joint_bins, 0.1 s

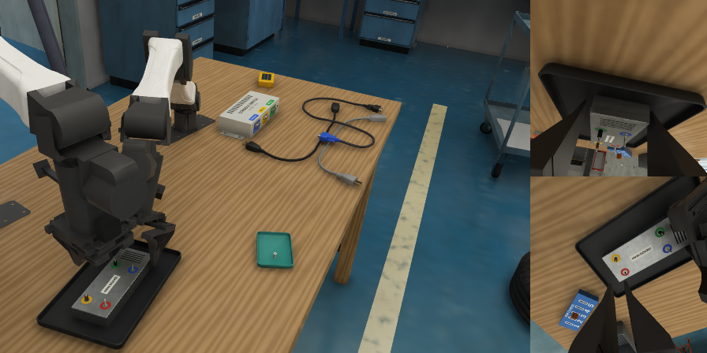R joints -1 22 78 78 88 1, 395 -297 121, 3 4 -100, 3 100 4, 15. L joints 55 52 55 44 81 -13, 367 -169 19, 15 -48 -86, 95 32 -2, 75. Camera 905 -619 635, -44 72 -53, 82 57 8

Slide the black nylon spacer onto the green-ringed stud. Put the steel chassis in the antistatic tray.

128 128 128 128 128 128 50 128 128 128 129 128 127 254
